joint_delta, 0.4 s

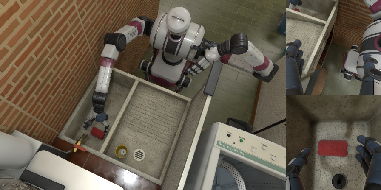R joints 156 8 18 58 -27 -33 102, 932 -220 95, 54 5 -84, 7 -100 -1, 100, tips 0 -60 145, 23 58 147, 0 58 147, -23 58 147. L joints 170 62 107 115 -37 -82 91, 450 142 415, 16 -67 -73, -96 -27 4, 126, tips 0 76 145, 23 -74 147, 0 -74 147, -23 -74 147. Torso joints 23. Camera 1098 96 1253, -38 -12 -92, -40 92 5

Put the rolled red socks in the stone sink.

R551465487414555324562501i500500500m500500500r500500500
